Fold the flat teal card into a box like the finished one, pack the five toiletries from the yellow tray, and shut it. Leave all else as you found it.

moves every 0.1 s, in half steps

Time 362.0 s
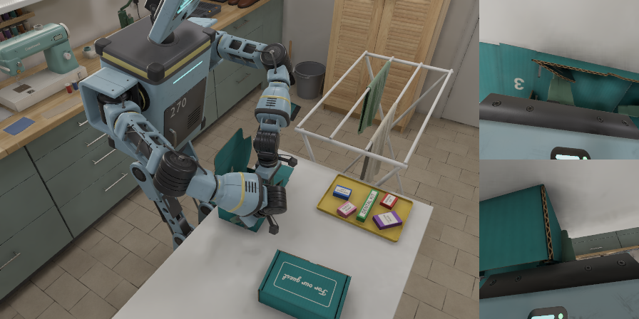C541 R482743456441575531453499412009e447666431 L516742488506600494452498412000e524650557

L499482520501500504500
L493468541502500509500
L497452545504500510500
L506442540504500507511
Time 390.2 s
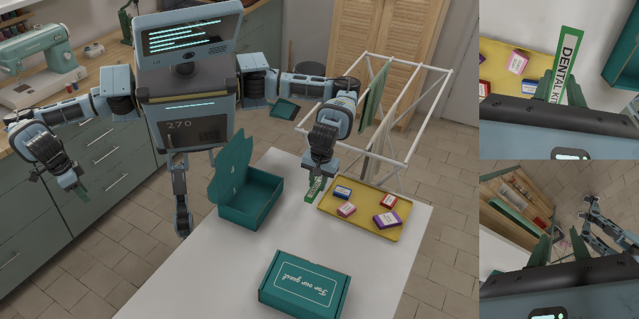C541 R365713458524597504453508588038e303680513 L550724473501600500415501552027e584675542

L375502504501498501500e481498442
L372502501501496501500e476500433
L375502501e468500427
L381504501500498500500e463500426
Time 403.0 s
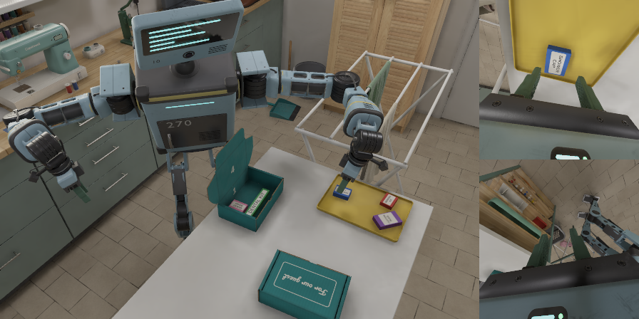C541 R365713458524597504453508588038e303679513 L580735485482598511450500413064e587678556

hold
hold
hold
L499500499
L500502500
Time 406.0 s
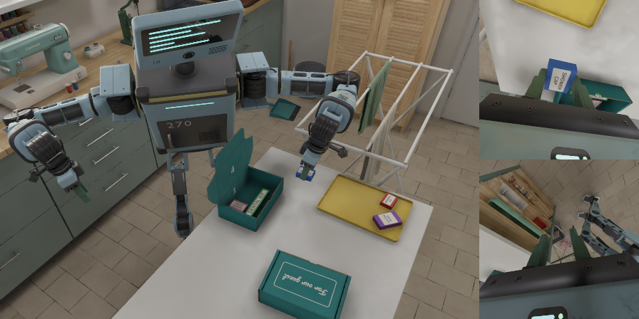C541 R365713458524597504453508588038e303680513 L543724489482598510451500413044e587676552

L375500504e486496433
L377502502
L379504503
L392508505
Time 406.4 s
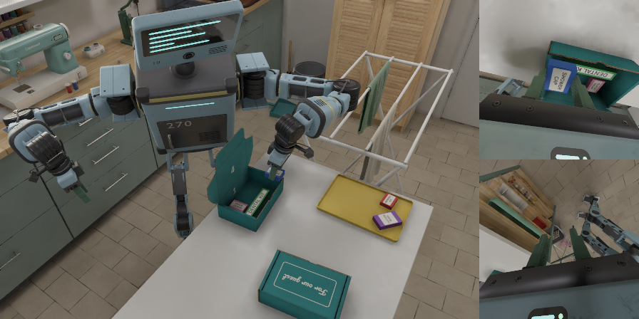C541 R365713458524597504453508588038e303680513 L516724490482598510450500413044e582675536

L407512507
L427520508
L444528509
L470520505
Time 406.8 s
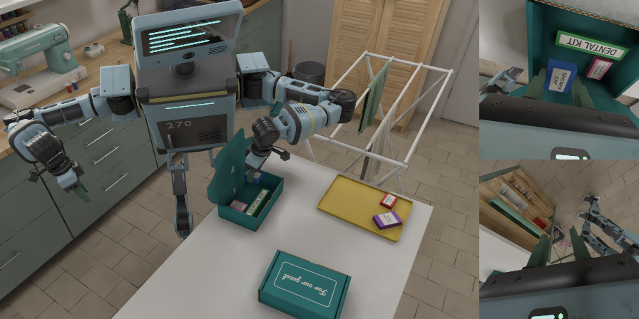C541 R365713458524597504453508588038e303680513 L499728492482598510451500413044e576678523

L490506501
hold
hold
hold
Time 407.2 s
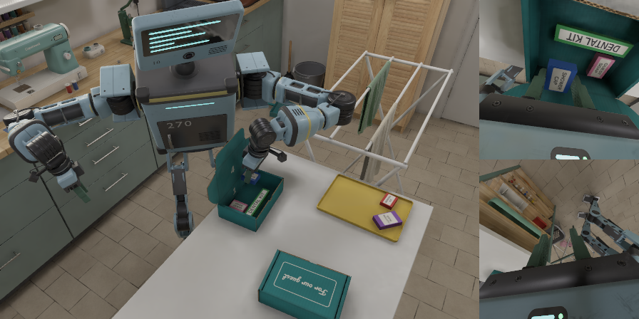C541 R365713458524597504453508588038e303680513 L498729492482598510451500413044e576678522

L504520499e500500503
L508542501
L507560502
L503570500
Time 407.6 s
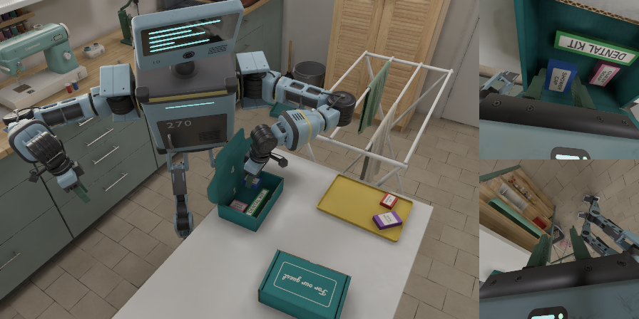C541 R365713458524597504453508588038e303680513 L499737492482598510451500413044e576681523

L499556499
L500538500
L500522500
L500514500
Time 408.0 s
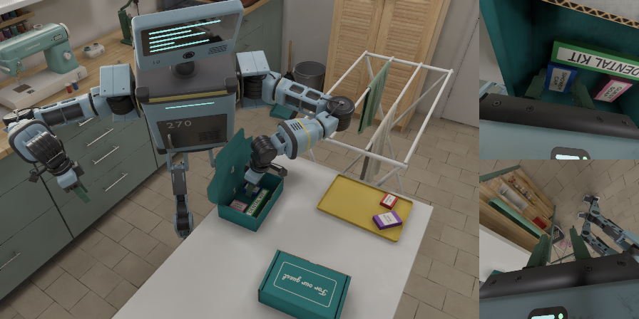C541 R365713458524597504453508588038e303680513 L499746492482598510450500413044e576685524

hold
hold
L500506500500500500508
hold
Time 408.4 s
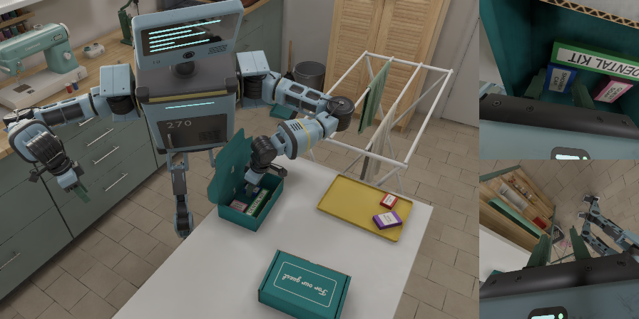C541 R365713458524597504453508588038e303680513 L499747492482598510450500413052e576685524

hold
hold
L500496500
L500476500
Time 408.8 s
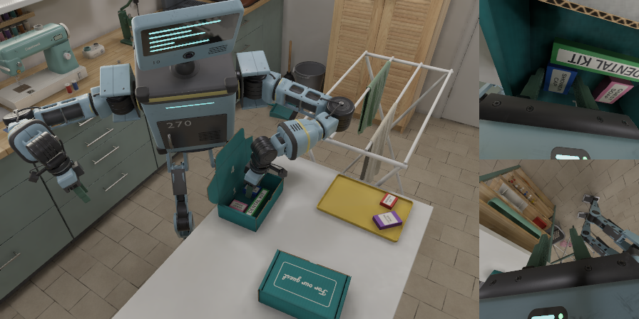C541 R365713458524597504453508588038e303680513 L499746492482598510450500413052e576686524

L501452499
L509426498
L520410496501502499503e508454509
L552420489500506500500
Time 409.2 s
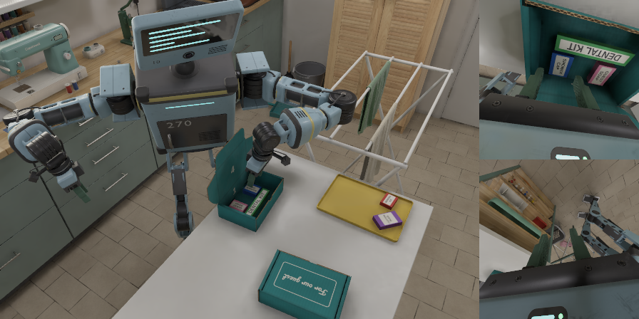C541 R365713458524597504453508588038e303680513 L501732492482598510450500413055e577679525

L580444482497512500500
L606470481493530501500
L622488480489548499505
L629496482487562498500
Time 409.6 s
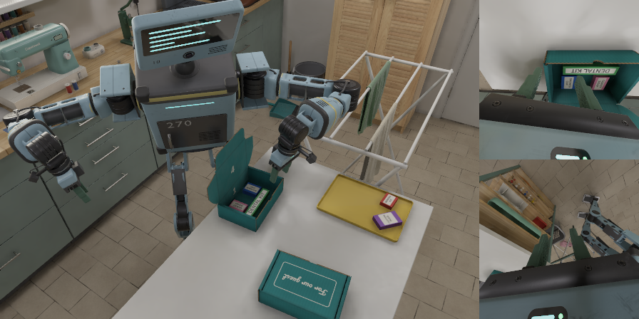C541 R365713458524597504453508588038e303680513 L526724487485598509429495430060e583676539

L629496482485570498500
L629498482485574498500
L630500484486574496500
L633500481488572495500
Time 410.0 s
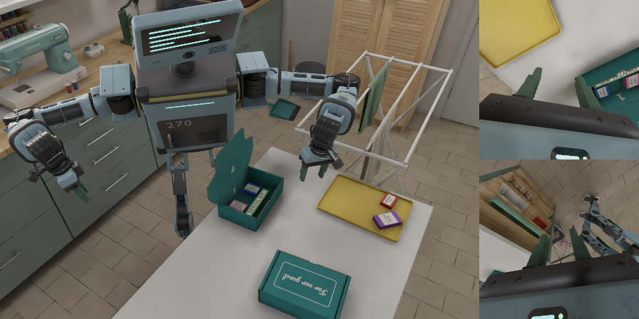C541 R365713458524597504453508588038e303680513 L554724484490599506403491477060e586676550

L636502478489570494500e504494523
L640504477490566495500e502494514
L642508476490566495500e500498500
L643512477492564494500
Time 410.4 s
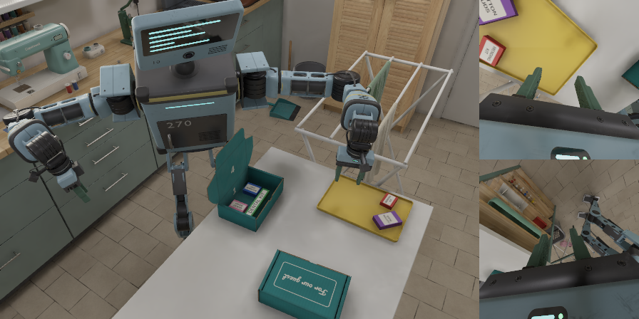C541 R365713458524597504453508588038e303680513 L580724479494600504402493520060e587675554

L639518476493560493500
L632520477493554493500
L613526480495544494500
L592534483496532496500
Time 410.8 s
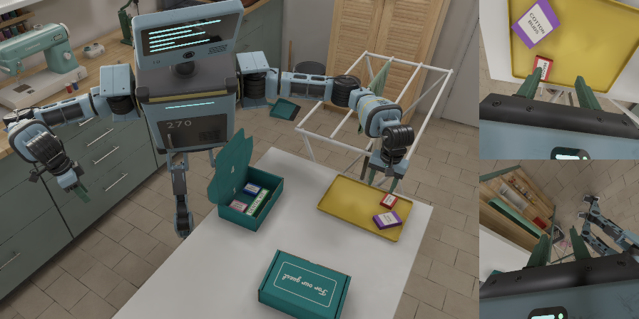C541 R365713458524597504453508588038e303680513 L610729475498600501418498558060e586677548

L573546486499522496500
L553546488499514496500
L525528492497508497500
hold
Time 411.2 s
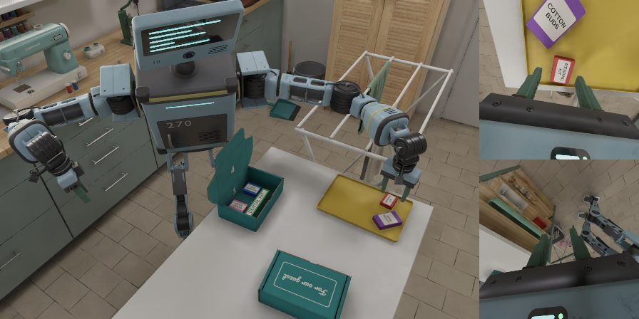C541 R365713458524597504453508588038e303680513 L620736473500600500424500565060e584679541

hold
hold
hold
L500516506500498500500
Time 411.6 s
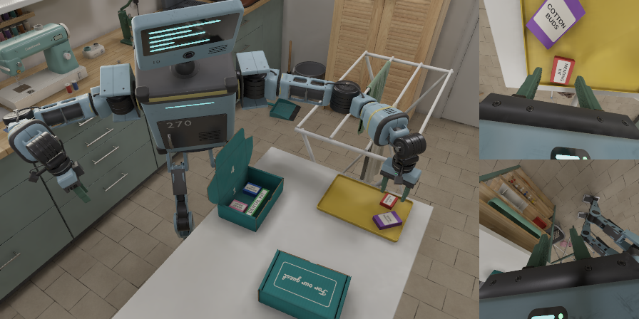C541 R365713458524597504453508588038e303680513 L619737473500600500424500565060e584679541

L499530511500496500500
L499540511
L498540504
L500532500
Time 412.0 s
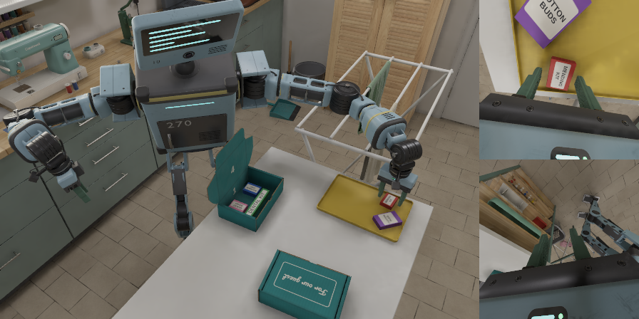C541 R365713458524597504453508588038e303680513 L619745475500600500423500564060e585681543

L499518499
L500508500
L500502500
hold
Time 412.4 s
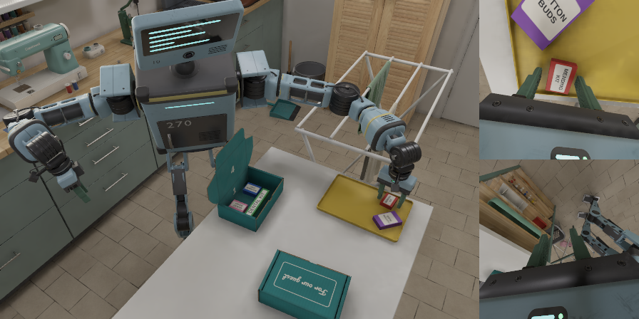C541 R365713458524597504453508588038e303680513 L619746475500600500423500564060e584682543

L500500500500500500479
L500500500
hold
hold
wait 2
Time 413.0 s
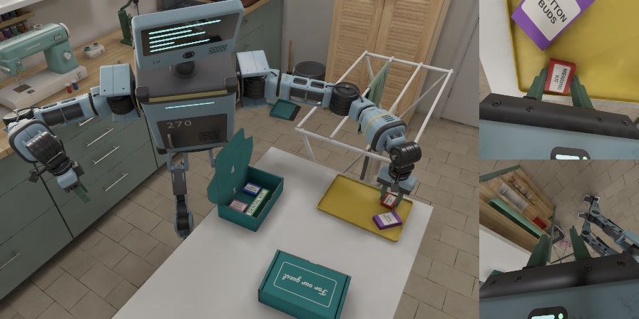C541 R365713458524597504453508588038e303680513 L619746475500600500423500564041e584682543

L500478500
L494454500e504478504
L470430497500498500500
L441422496
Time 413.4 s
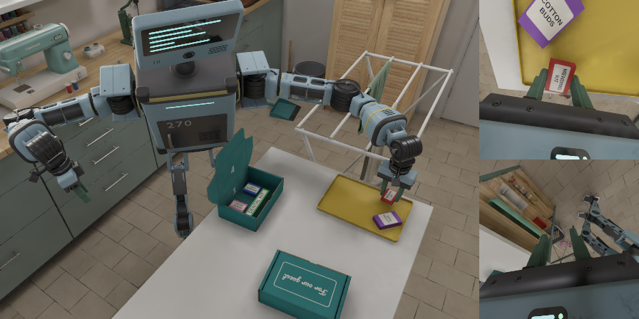C541 R365713458524597504453508588038e303680513 L617738475500600500423500563041e585679545

L414436496500498500500
L396458494501496501500
L382474490501494501500
L376480490501494501500
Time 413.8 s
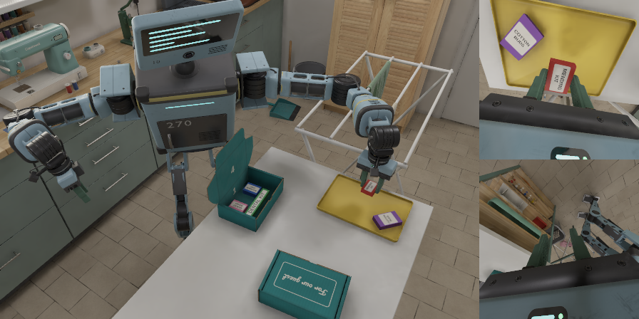C541 R365713458524597504453508588038e303680513 L595727473501600500421501561041e586676549

L369484491501494501500
L366488491501494501500
L366492491501494501500e493494468
L367496489501494501500e490492458
